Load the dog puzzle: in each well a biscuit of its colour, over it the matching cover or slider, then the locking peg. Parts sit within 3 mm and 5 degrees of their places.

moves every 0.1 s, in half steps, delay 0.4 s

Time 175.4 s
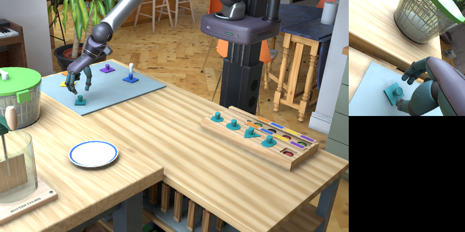C527 R416670633501600500418501443036t515521624i524572625m507572625r490540566l478539560e486569708

hold
hold
R504498499
hold
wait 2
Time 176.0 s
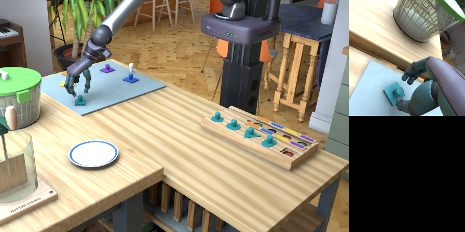C527 R416671633500600500417500444036t515521624i524572625m507572625r490540566l478539560e486571707

hold
R502516501t500505500i500495500m500495500e496520501
R502532501502500499500
R502542501i500495500m500495500
R502536501t500504500i500495500m500495500
R502522501t500504500i500495500m500495500
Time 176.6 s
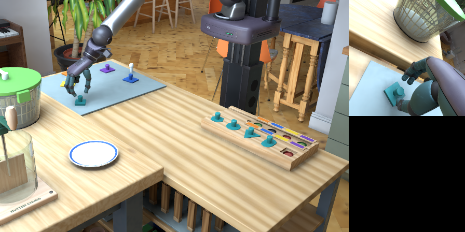C527 R416671633500600500417500444036t515521624i524572625m507572625r490540566l478539560e486571707

Ri500495500m500495500
Rt500504500i500495500m500494500
Rt500504500i500495500m500495500
R502498499t500504500i500495500m500494500
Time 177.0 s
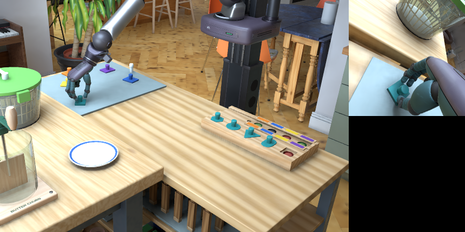C527 R416677633500600501417501444025t515526624i524566625m507566625r490540566l478539560e485575706

Rt500504500i500495500m500494500
Rt500499500i500494500m500499500
Rt500505498i499498499m499498498l501500499
Rt500510497i499497498m499497497r500500497l501501498
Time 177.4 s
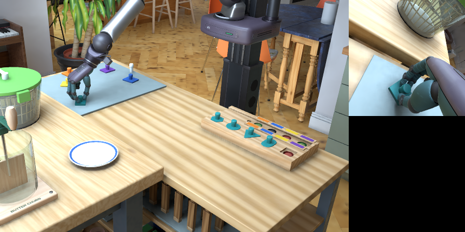C527 R416678633500600501417501444014t515531624i524560626m507559626r490540566l478539560e485576706

Rt501513496m499496497l501500497
R502486501t501509498m500497499r500500497l501500497
R504464501m500496499r500500497l501500497
R514434496498498501500t501507499i499496499r500500497
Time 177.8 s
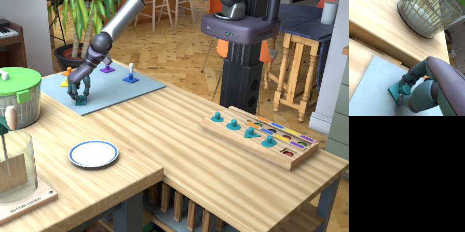C527 R416678633500600501417500444012t515530625i524556626m507557626r490540566l478539560e485576706

R533410485498496501500r500500497l500500498
R563410471498494501500r500500497l500500498e520412499
R594428456500490500500
R617454444500488500500t500507498r500501498l500501498
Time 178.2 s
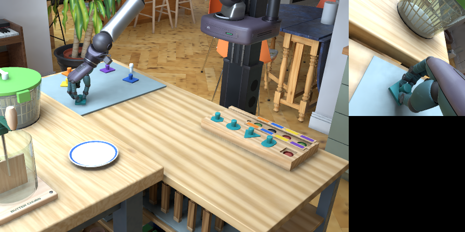C527 R416677633500600501417500444009t515533624i524558625m506558625r490540563l479539556e485575706

R628476439500486500500
R634490435498486501500e557430420
R634498437498486501500r500501499l500501499e564438414
R636498437498486501500e566448414
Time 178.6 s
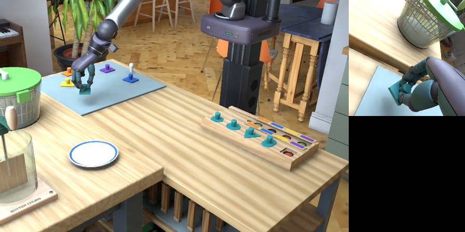C527 R424664629500600500419499441009t515533624i524558626m506557626r490540559l479539554e488561706

R636498437498488501500e559460426
R636498437498488501500r500501499l500501499
R634500437498488501500
R634500437498486501500
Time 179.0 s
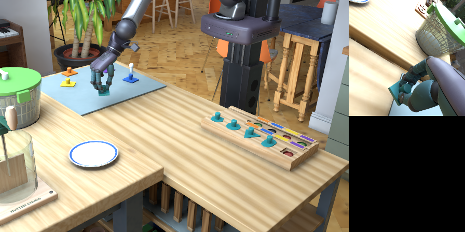C527 R444661619499600499424499435009t515533624i524558626m506557626r490541558l478540552e497548694

R634498435498486501500
R634498435498486501500
R634498437498486501500
R634500437498486501500
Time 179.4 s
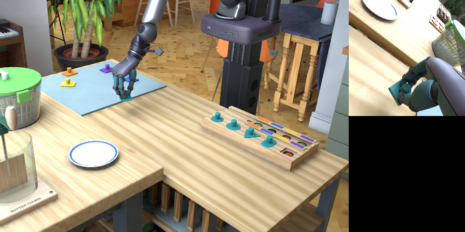C527 R466661608499600498429498430009t515533624i524558626m506557626r490542557l478542551e506543684

R634498437498486501500
R634498437498486501500
R634498437498486501500
R634500437498486501500
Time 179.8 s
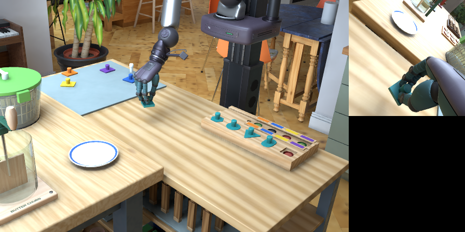C527 R488661597498600497435497424009t515533624i524558626m506557626r490542557l478542551e510543679

R632500438498486501500
R632498438496486499500
R632498438496486501500
R632498438496486501500
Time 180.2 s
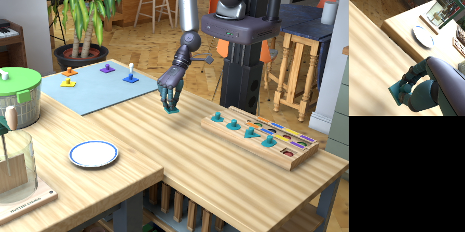C527 R510661586498600496441496419009t515533624i524558626m506557626r490542557l478542551e516544670

R634498437498486501500
R632496438498486501500
R632498438498486501500
R632496436496486501500
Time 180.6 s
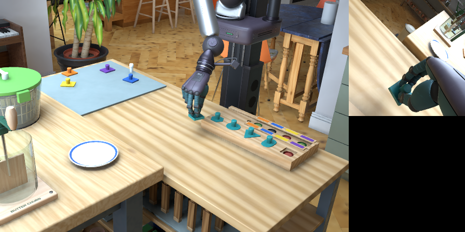C527 R531661575498600495448495415009t515533624i524558626m506557626r490542557l478542551e524547661

R634498437498486499500
R632496438496486499500e570550452
R632498438498486499500
R632498438496486501500
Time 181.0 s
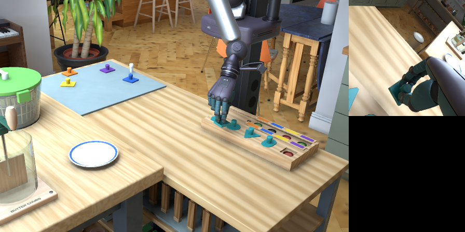C527 R553661565498600494454493411009t515533624i524558626m506557626r490542557l478542551e534551652

R632500438498486501500
R627508441496488501500
R616522446498488501500e583578469
R591536459t500508497i499495498r499501499
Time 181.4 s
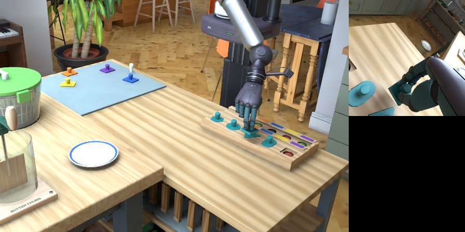C527 R574661554499600492462492408009t515533624i524558626m506557626r490542557l478542551e546558645

R557544474498494499500t500509497
R528540488t500510497i499494498m500495498
R510524497t501510497
Rt501508498i499496498
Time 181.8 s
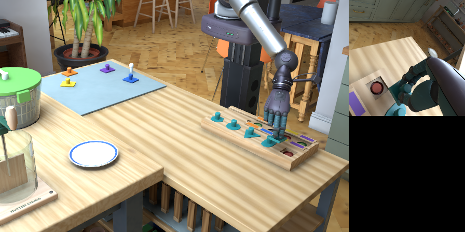C527 R595662543499600491468491405009t515533624i524558626m506557626r490542557l478542551e560568639

hold
Rm500496498
hold
hold
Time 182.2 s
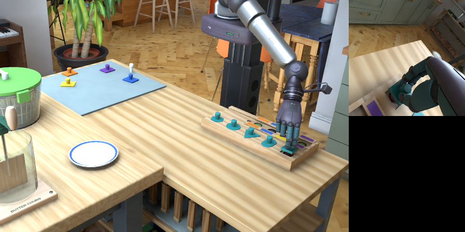C527 R603669539500600491471491405009t515533624i524557625m506557626r490543556l478542551e566576637

hold
R499498504
R498498507
hold
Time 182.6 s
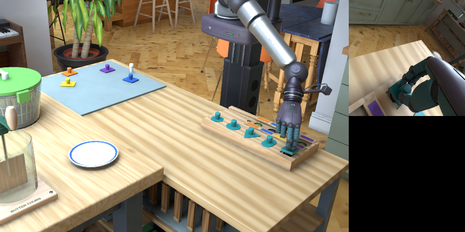C527 R603670539500600490471491405009t515533624i524557625m507557625r490543556l478542551e566577637

hold
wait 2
R502498506497500503500
R502500508493500506500
R504504507
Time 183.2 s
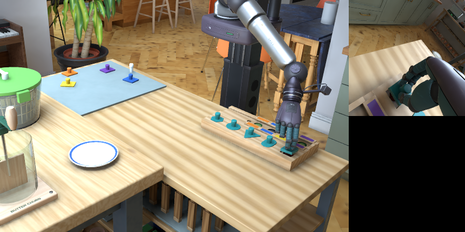C527 R603670540500600490471491405009t515533624i524557625m507557625r490543556l478542551e566576637

R502506506495500503500
R499506504
R500504506
R500502508
R501500510
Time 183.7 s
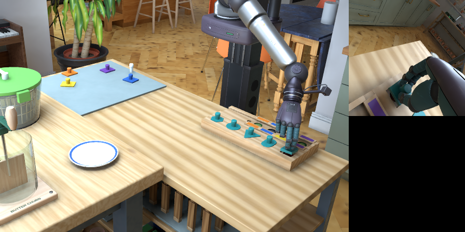C527 R603670540498599488471488405009t515533624i524557625m507557625r490543556l478542551e567576637

R500502508504500499500
R499504502508500500500
R499508496515500500500
R500510494518500499500
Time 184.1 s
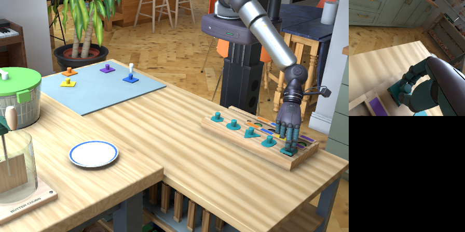C527 R603671541497599487471487405009t515533624i524557625m507557625r490543556l478542551e567576637

R501506496515500500500
hold
hold
hold
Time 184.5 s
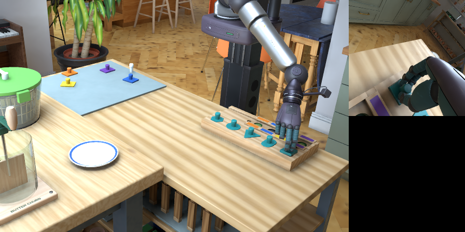C527 R603672541497600491471490405009t515533624i524557625m507557625r490543556l478542551e567577637

hold
Rt501506498i499497499
Rt500502500i500499500m500499500
Rt500499500i500501500m500501500
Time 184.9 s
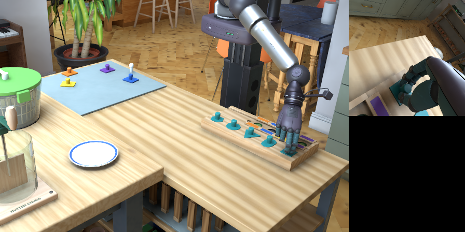C527 R603673540497600497471497404009t515533624i524557625m507557625r490543556l478542551e568581636

Rt500497500i500503500m500503500
Rt500495500i500505500m500505500
Rt500487500i501514500m500516499r500499502l501498502
Rt500491500i500511500m500513500r500498506l500499503
Ri500508500m500508500r500499504l501498506
Rr500499503l500499504
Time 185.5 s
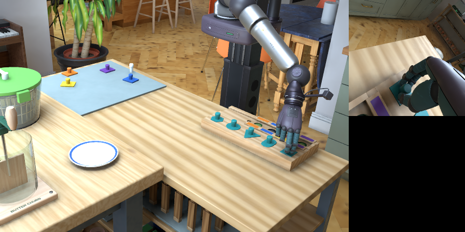C527 R603673540497600497471496404012t515531624i524559625m507559626r490543556l478542551e568581636

Rr500500502
R499494504l500500502
R499474504t500501500r500500502
R494452508500502500500r500500502
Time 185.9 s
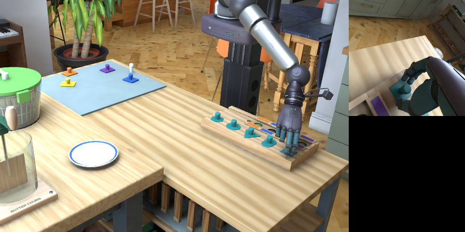C527 R603673540497600497471496404035t515521624i524571625m507572625r490541561l478540554e568581636

R471442533500506500500r500500502l501500502
R446444560500514500500r500500502e443418517
R418462588502520499500
R406478604502522499500
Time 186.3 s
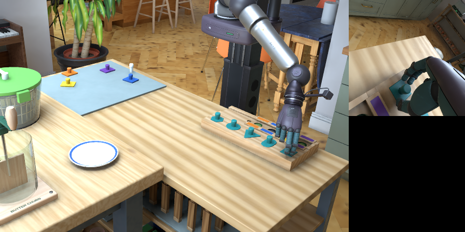C527 R603672540497600497471496404035t515521624i524571625m507572625r490541563l478539558e568580637

R400490612502524499500r500499501
R398496614502524499500e436428538
R398498614502526499500e436436540
R398500614502526499500e439444541
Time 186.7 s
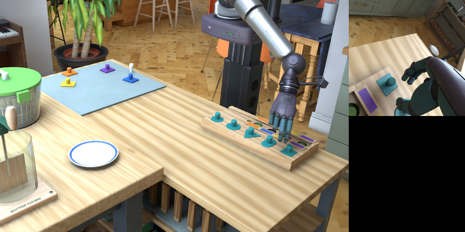C527 R596664547497600497466496406035t515522624i524572625m507572625r490541565l479539559e561568639

R398500614500526500500e444446544
R398500612500524500500
R398498612500524500500
R398498612502524499500
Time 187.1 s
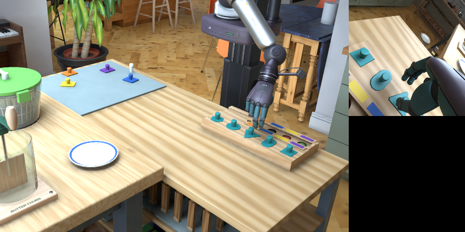C527 R580663565497600498453497412035t515522624i524572625m507572625r490540566l479539560e550554645

R398498614502526499500
R398498614502526499500
R400498612502526499500
R400498612502524499500e449470555
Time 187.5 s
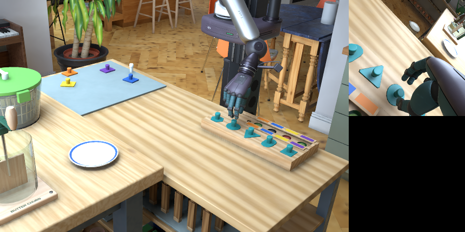C527 R563663583497600498442497419035t515522624i524572625m507572625r490540566l479539560e541546653

R400500612500524500500
R400500614500524500500
R400500614500524500500
R398498614502526499500
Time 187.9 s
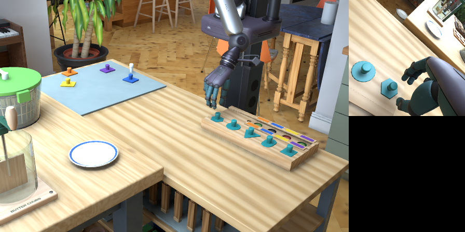C527 R547663601498600499430498428035t515522624i524572625m507572625r490540566l479539560e533538661

R398498612502526499500
R398498612500526500500
R398500612500524500500
R400500612500524500500
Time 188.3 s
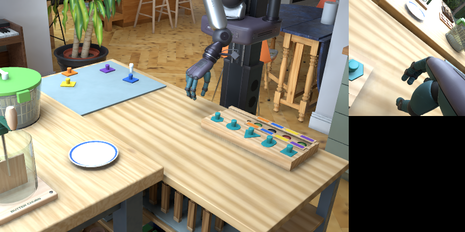C527 R530663619498600499421498438035t515522624i524572625m507572625r490540566l479539560e525534671

R400498614500524500500
R400498614500524500500
R400498614500526500500e473486578
R400500612499526498500e469492587
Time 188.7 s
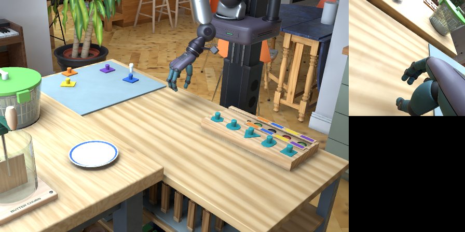C527 R513663637498600500413498450035t515522624i524572625m507572625r490540566l479539560e517531682

R400500612500526500500e466498596
R400500612500524500500e464504611
R400500614500524500500e470506612
R400498612500524500500e481504598
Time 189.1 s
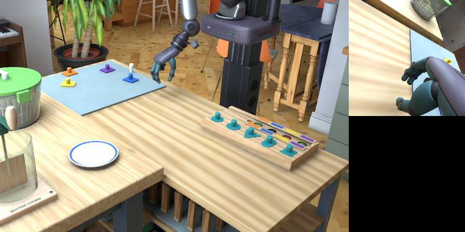C527 R497663655498600500407499462035t515522624i524572625m507572625r490540566l479539560e511529695

R400498612500524500500e486504595
R400498612500526500500e491508589
R400498612500526500500
R400498612500526500500
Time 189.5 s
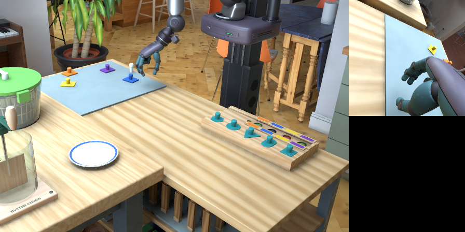C527 R480663673499600500403499476035t515522624i524572625m507572625r490540566l479539560e506529712

R400498612500524500500
R401498611500524500500
R401500611500524500500e493512520
R401500611500524500500
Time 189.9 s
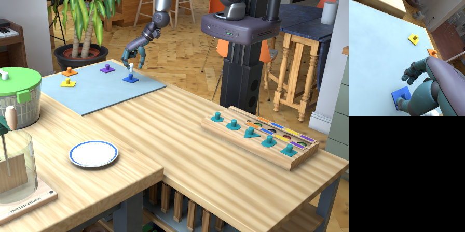C527 R464663691500600500401500490035t515522624i524572625m507572625r490540566l479539560e504530727

R406508604500524500500
R415518593500522500500
R438532570501516502500
R462540543501510502500
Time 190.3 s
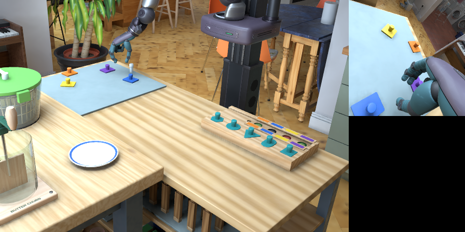C527 R447663709500600500400500504035t515522624i524572625m507572625r490540566l479539560e504531734

R483532521
R496518507
hold
hold
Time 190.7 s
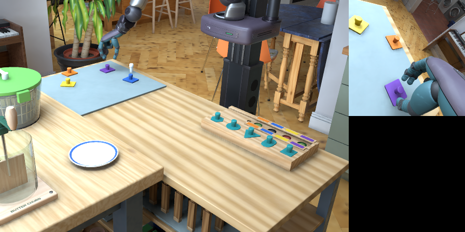C527 R433666724501600500401501516035t515522624i524572625m507572625r490540566l479539560e500536735

hold
hold
hold
R504498499
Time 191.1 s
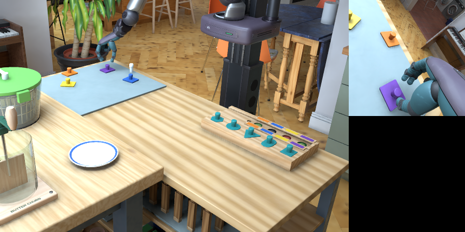C527 R430670727500600500402500518035t515522624i524572625m507572625r490540566l479539560e497541737

R506500498
hold
R504498499
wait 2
R502498499
R502506499t500504500i500496500m500495500e494506491
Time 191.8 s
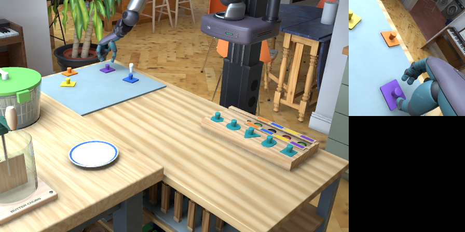C527 R431670727500600500402500518035t515522624i524572625m507572625r490540566l479539560e497541738

R502524499500502500500e487520499
R502538499t500504500i500496500m500494500e481532505
R502542499t500504500i500496500m500494500
R502530499i500496500m500494500
R502518499t500503500i500496500m500494500
Rt500504500i500496500m500494499
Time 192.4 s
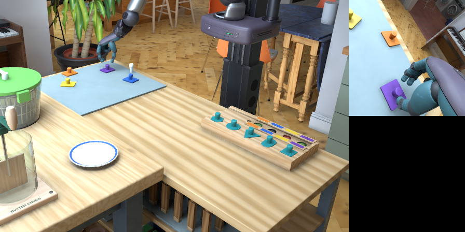C527 R431671727500600500402500518029t515525624i524569625m507568626r490540566l479539560e497541737

Ri500496500m500494499
Rt500499500i500496500m500499500
Ri500496500
Ri500496500
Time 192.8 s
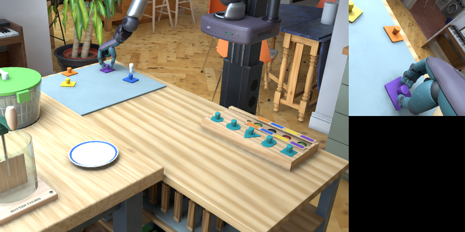C527 R430677727500600500402500519020t515528624i524564625m507562626r490540566l479539560e494546739

Ri500495500
Ri500495500
Rt500502500i499500500m500499500
R502496501t500507499i499499499m499497499r500500499l500500499
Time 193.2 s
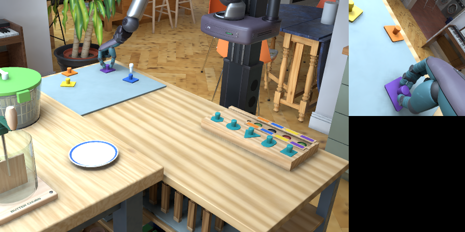C527 R430678726500600500402500519016t515528624i524560625m507559626r490540566l479539560e494547739

R504478501r500500497l500500497
R506454498
R517424487501496502500t500506498i499497499m500496498r500500497
R532408471501490502500t500507498i499496499r500500497l501501498e548418471
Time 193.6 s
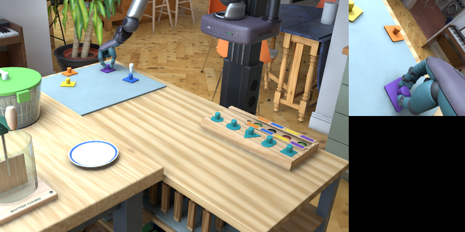C527 R430678726500600500402500519015t515527624i524556626m507559626r490540566l479539560e494547739

R558416445501482502500l501501498
R579436425502474501500t500508498m500495498r500500497l501501498
R598462410502470501500i499496498r500501497l500500498
R605482404502468501500t501509498i499495498l500500498e526472503
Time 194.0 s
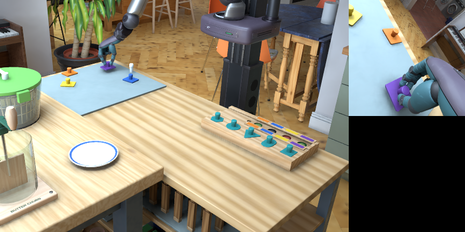C527 R431672726500600500402500518013t515530624i524557625m506559626r490540563l478539557e497542738

R608492401501466502500t501510498r500501497l500500498e516484498
R608498401501466502500m500495498l500501498e508490490
R608498401501466502500r500501498e500498494
R608500401501466502500t501511497m500494498l500501499e493508498
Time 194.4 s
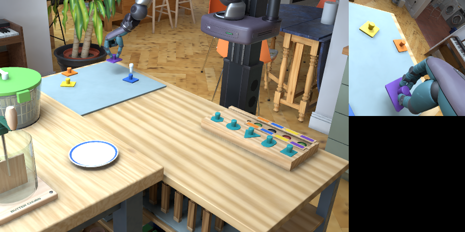C527 R442661716499600501400499506012t515530624i523556625m506558625r490540560l479541554e504530736

R608500401501466502500
R606498401501466502500r500502499
R608498401501466502500t500511497m499494497l500500499
R608498403501466502500
